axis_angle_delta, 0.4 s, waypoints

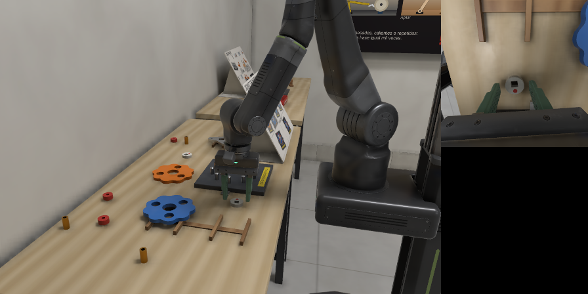R 378 172 29, 0 0 -100, 100 9 0, 51. Base. Camera 184 1013 494, 26 -90 -35, -96 -27 0

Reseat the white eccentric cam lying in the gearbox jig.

position: 0.0 -0.3 -1.5; rotation: -0.08 0.08 0.99 0.6
base: 0.0 0.0 0.0
